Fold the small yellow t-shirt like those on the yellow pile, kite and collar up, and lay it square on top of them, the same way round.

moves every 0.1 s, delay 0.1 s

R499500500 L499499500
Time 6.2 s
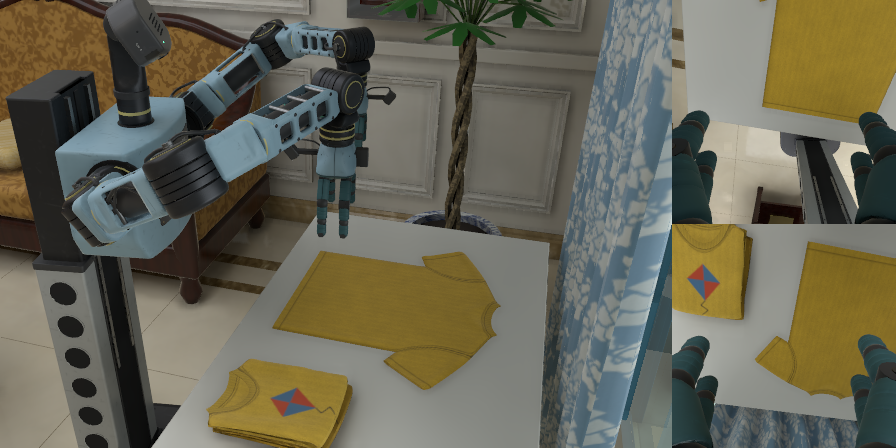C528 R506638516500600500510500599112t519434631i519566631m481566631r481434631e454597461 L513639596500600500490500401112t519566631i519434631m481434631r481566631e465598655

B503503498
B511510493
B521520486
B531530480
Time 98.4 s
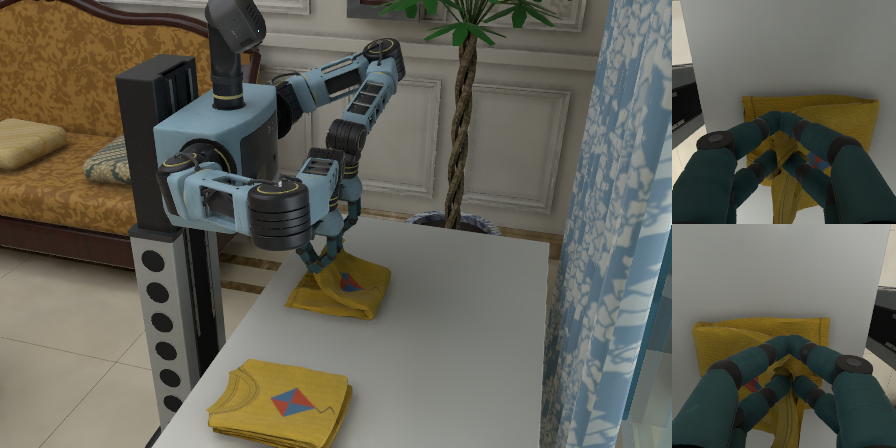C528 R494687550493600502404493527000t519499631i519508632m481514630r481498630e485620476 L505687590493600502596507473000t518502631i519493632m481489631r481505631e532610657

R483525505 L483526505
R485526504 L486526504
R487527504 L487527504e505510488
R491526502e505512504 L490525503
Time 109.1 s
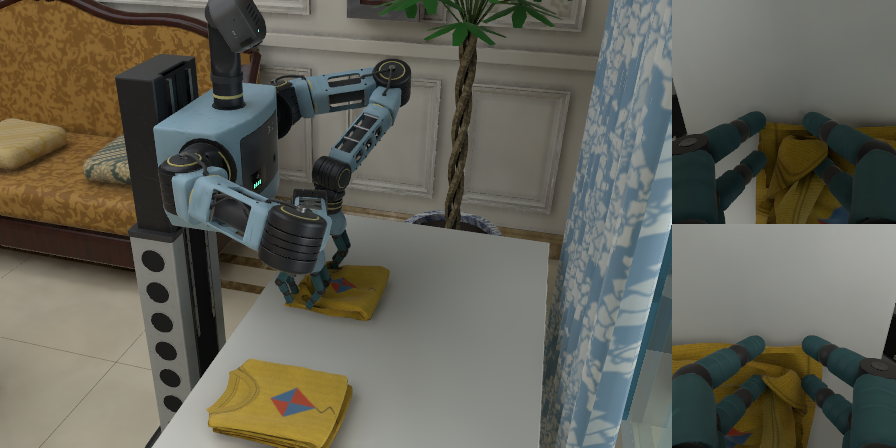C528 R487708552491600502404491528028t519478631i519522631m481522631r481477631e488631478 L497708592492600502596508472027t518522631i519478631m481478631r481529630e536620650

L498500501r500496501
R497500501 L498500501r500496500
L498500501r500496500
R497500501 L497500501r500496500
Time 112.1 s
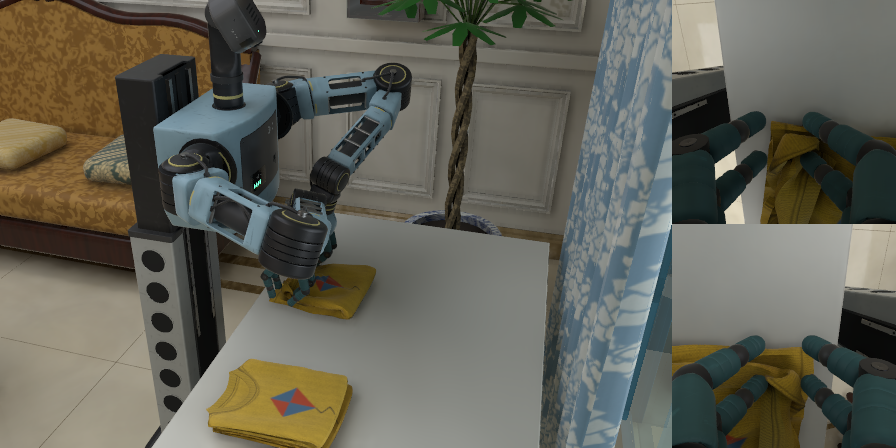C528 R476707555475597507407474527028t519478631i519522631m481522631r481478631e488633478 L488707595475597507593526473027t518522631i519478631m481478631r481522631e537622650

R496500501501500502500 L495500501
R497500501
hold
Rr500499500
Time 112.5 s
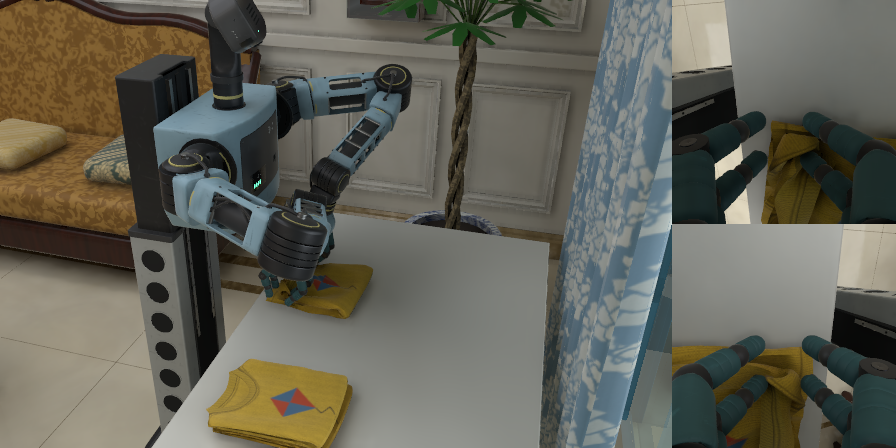C528 R475707556473596508408472527028t519478631i519522631m481522631r481478631e488633478 L486707595473596508592528473027t518522631i519478631m481478631r481522631e537623650

L499500501
hold
L499499501t500505500i500495500m500495500r500505500
L498495501t500515500i500485500m500485500r500518500
Rr500501500 L497489501r500520499
L496485501r500519499
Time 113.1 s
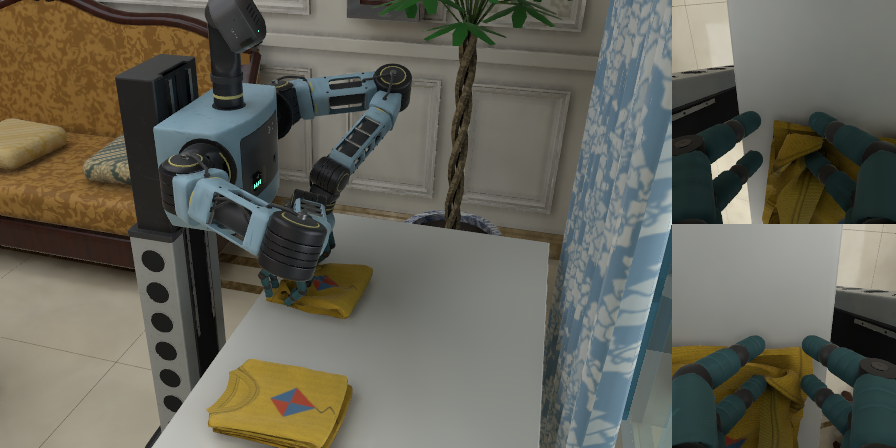C528 R475707556473596508408472527028t519478631i519522631m481522631r481477631e488633478 L486706595473596508592528473048t518533631i519469631m481468631r481533631e536622651

L496484501t500504500r500513498
L496484501r500501500
L496484501r500496500
L499487500500502501500r500494501
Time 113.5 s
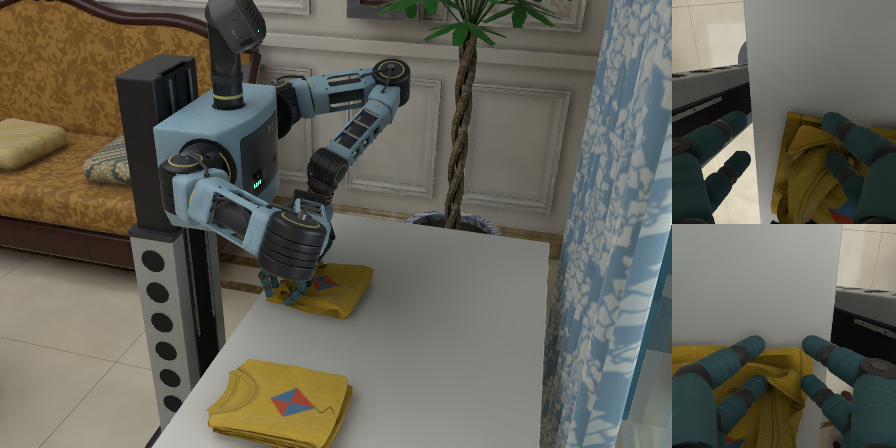C528 R475707556473596508408472527028t519478631i519522631m481522631r481478631e488633478 L485700595473596508592528473057t518537631i519464631m481464631r481541630e536619652

L503491500499503501500
L507494499498506501500
L511495498497508501500
L514494497497511502500
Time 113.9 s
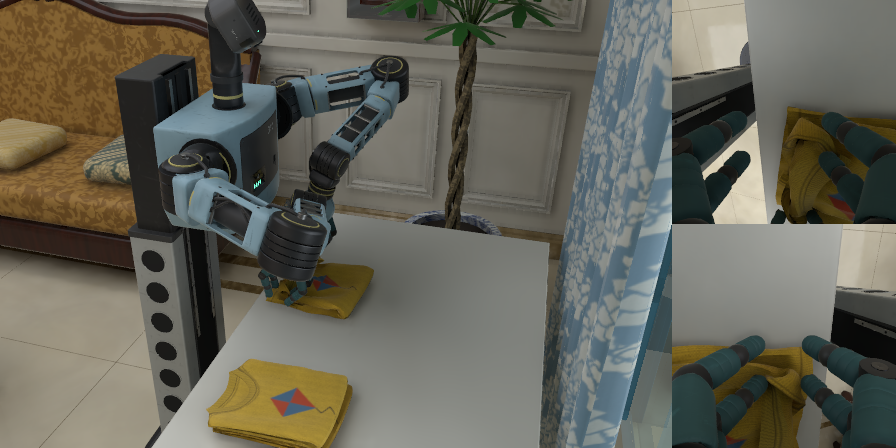C528 R475707556473596508408472527028t519478631i519522631m481522631r481478631e488633478 L487698595473596507590528467057t518537631i519464631m481463631r481538631e535618654

L517494496496513502500
L519493495495515502500
L521493493494517502500
L521493493494518502500
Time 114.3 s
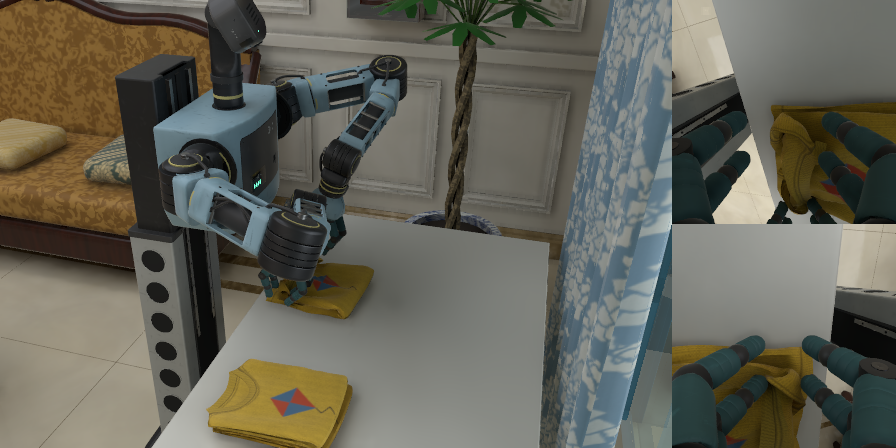C528 R475707556473596508408472527028t519478631i519522631m481522631r481478631e488633478 L494695593471596507583528451057t518537631i519464631m481463631r481538631e534619657

L520493492494519502500
L519494491494519502500
L518495490494519502500
L517496490494519503500
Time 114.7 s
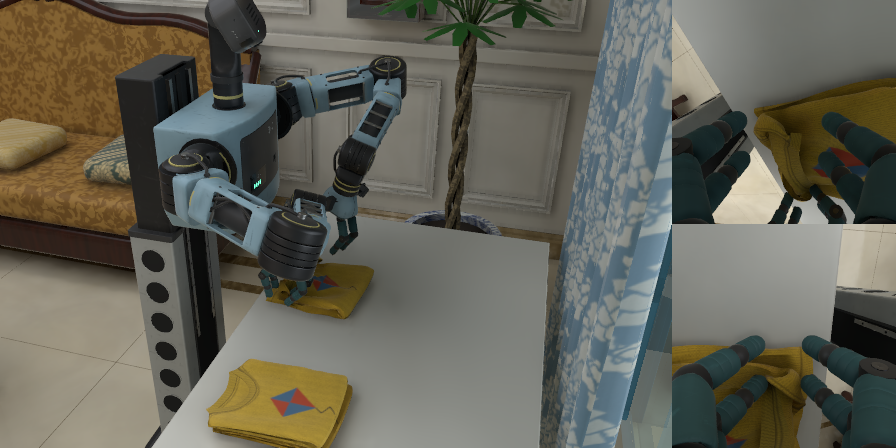C528 R475707556473596508408472527028t519478631i519522631m481522631r481478631e488633478 L501693590470595507568526432057t518537631i519464631m481463631r481538631e535620658

L515496490494519503500
L514497489494519502500e502501492
L512498488494519502500
L511500488494519502500
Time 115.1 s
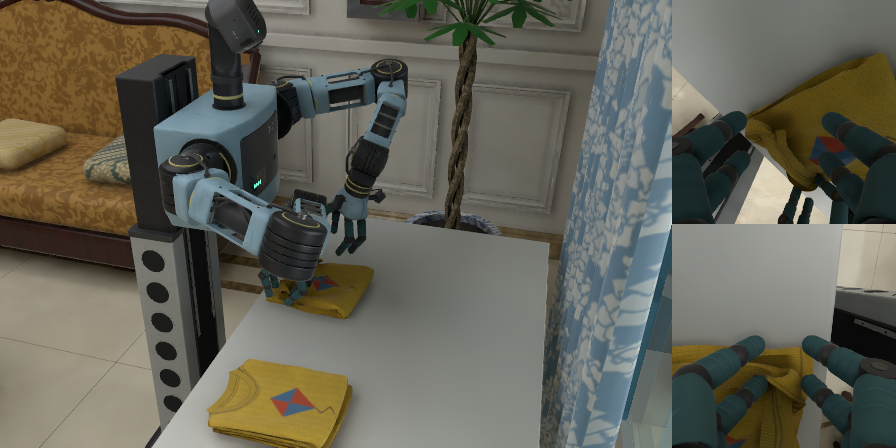C528 R475707556473596508408472527028t519478631i519522631m481522631r481478631e488633478 L506692587468595507550523417057t518537631i519464631m481463631r481538631e535621655

L510500488494518503500
L508501487494518503500
L507501486493518502500
L505503486493519502500
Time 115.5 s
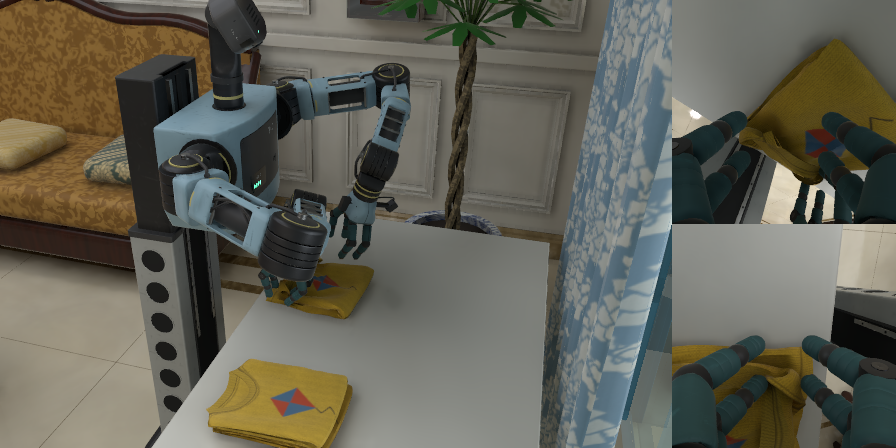C528 R475707556473596508408472527028t519478631i519522631m481522631r481478631e488633478 L509693582466594508530518406057t518537631i519464631m481463631r481538631e536623651

L505503486493519502500
L503504485494519502500
L502505484494519502500
L500506483494519503500
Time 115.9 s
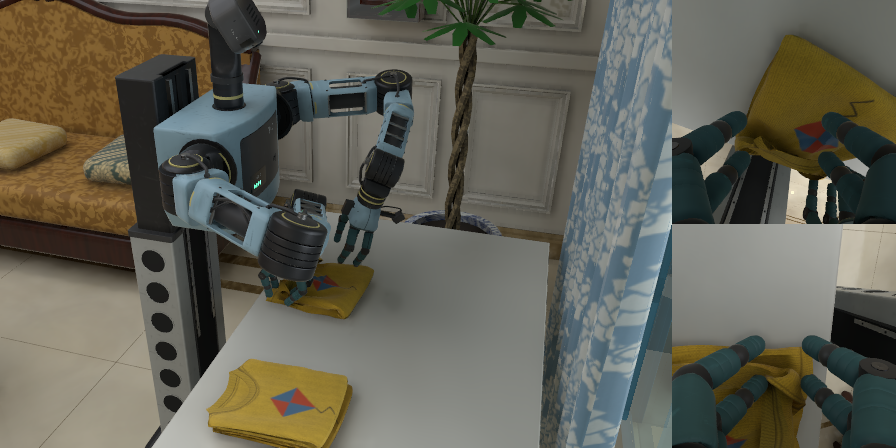C528 R475707556473596508408472527028t519478631i519522631m481522631r481478631e488633478 L511694578466594508510513401057t518537631i519464631m481463631r481538631e537625648

L499507483494518503500
L498507484494517502500
L497507485494516502500
L497506487495514502500
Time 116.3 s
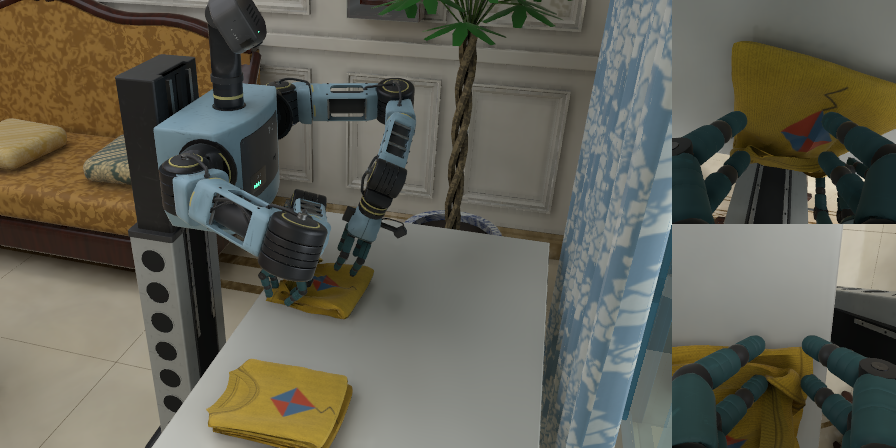C528 R475707556473596508408472527028t519478631i519522631m481522631r481478631e488633478 L511697571464593510486505401057t518537631i519464631m481463631r481538631e538629640

L497505489496511502500
L497504491496509501500
L497503494497507500500
L498502496498504500500
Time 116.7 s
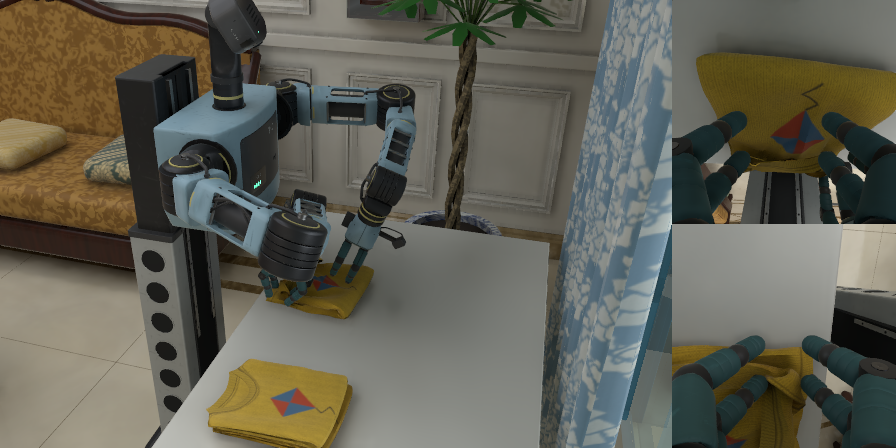C528 R475707556473596508408472527028t519478631i519522631m481522631r481478631e488633478 L510698568464593510475501403057t518537631i519464631m481463631r481538631e538630637

hold
hold
L499500501
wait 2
L499502500
L499504500
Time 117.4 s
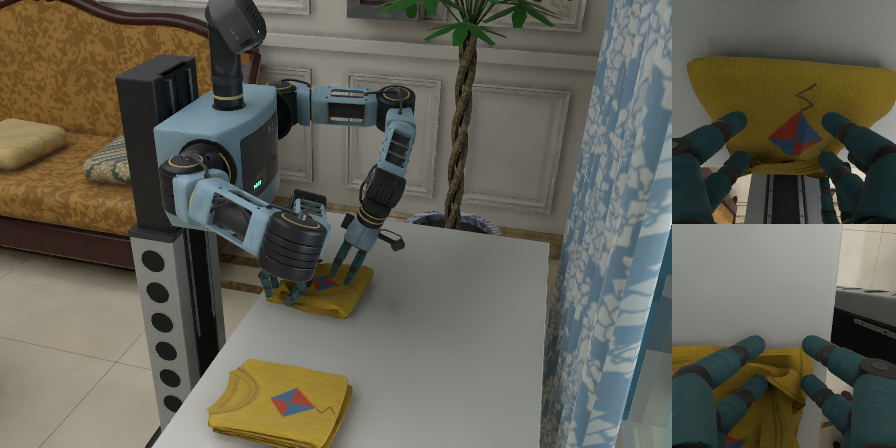C528 R475707556473596508408472527028t519478631i519522631m481522631r481478631e488633478 L510699567464593510472500404057t518537631i519464631m481463631r481538631e538631636

L499507499
L499510499
L498511499
L498512499
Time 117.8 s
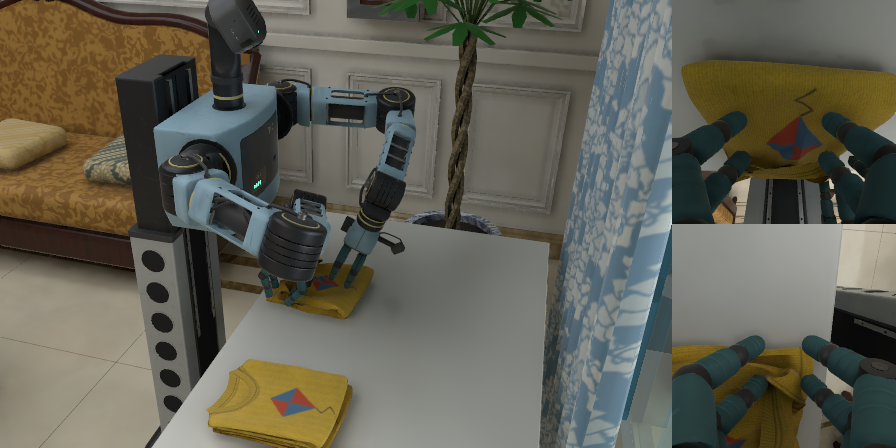C528 R475707556473596508408472527028t519478631i519522631m481522631r481478631e488633478 L510701567464593510472500404057t518537631i519464631m481463631r481538631e538632635

L499512499
L499512499
L499512499
L499511499
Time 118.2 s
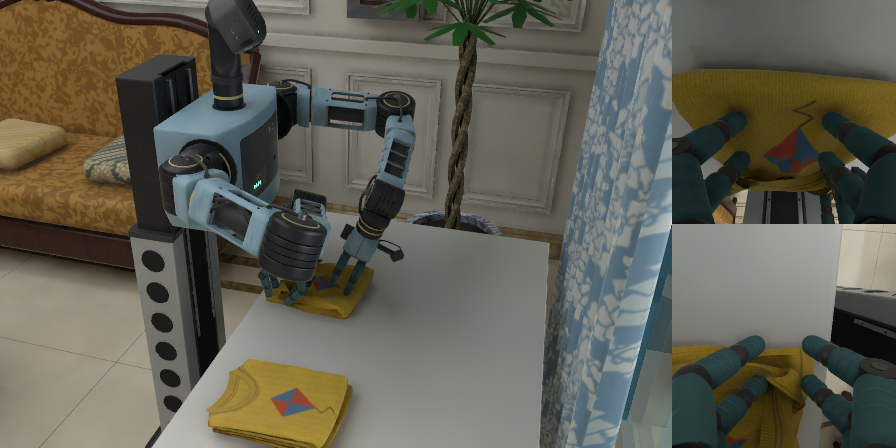C528 R475707556473596508408472527028t519478631i519522631m481522631r481478631e488633478 L510706566464593510472500404057t518537631i519464631m481463631r481538631e538635634

L499510499
L499507499
L499504500
L499502500
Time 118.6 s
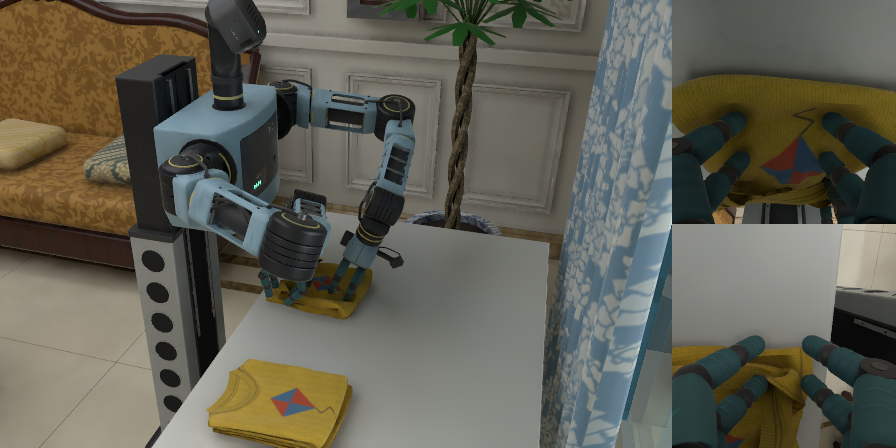C528 R475707556473596508408472527028t519478631i519522631m481522631r481478631e488633478 L509709566464593510472500404057t518537631i519463631m481463631r481538631e537636633

hold
Li500499501
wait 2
L500501500
L502502500
L504502500
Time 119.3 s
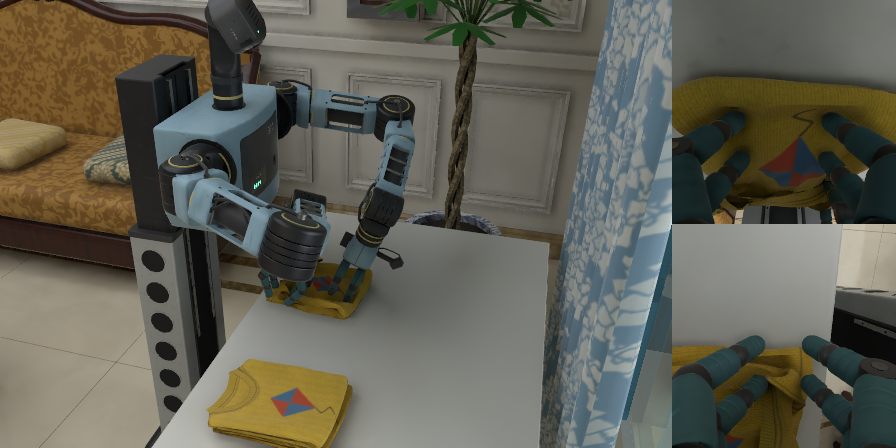C528 R475707556473596508408472527028t519478631i519522631m481522631r481478631e488633478 L510709566464593510472500404058t518537631i519462631m481463631r481538631e537636633

L506502499t501501500i500501500
L507501499t501501501
L508501499e500497497
L509501499
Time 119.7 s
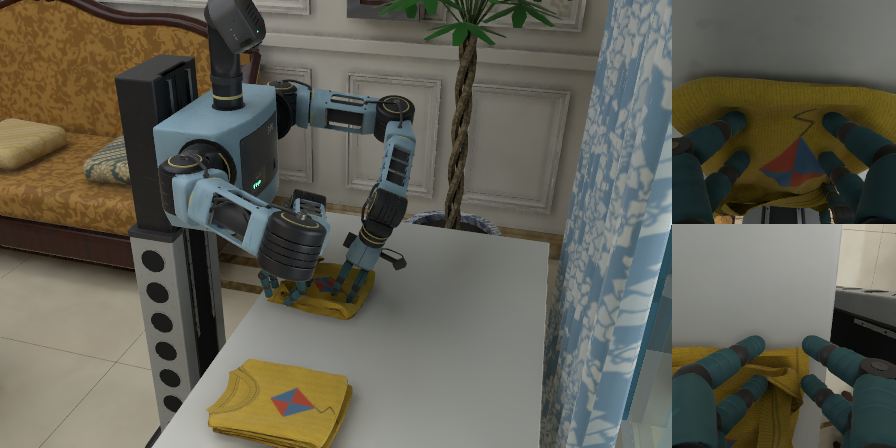C528 R475707556473596508408472527028t519478631i519522631m481522631r481478631e488633478 L512709565464593510472500404058t519537631i519463631m481463631r481538631e537636633

L509501498
L509502498
L509502498
L508502499
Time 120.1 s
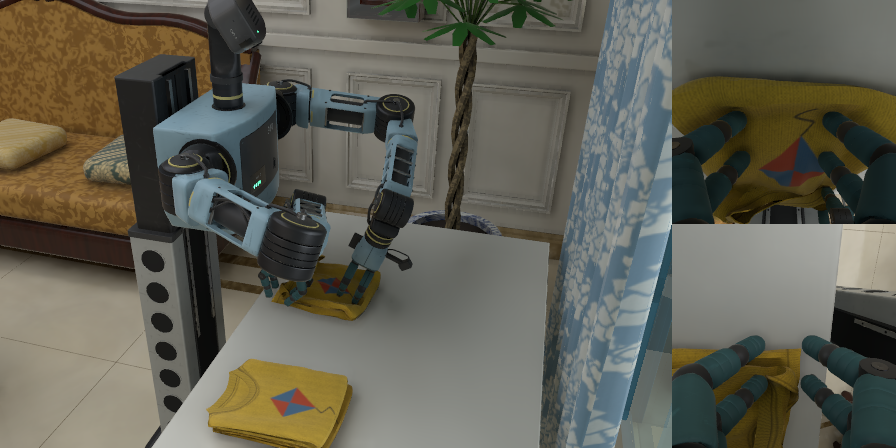C528 R475707556473596508408472527028t519478631i519522631m481522631r481478631e488633478 L515709564464593510472500404058t519538632i519463631m481463631r481538631e537636632

L508501499t500500499
L508501499i500499500
L508501499
L507502499
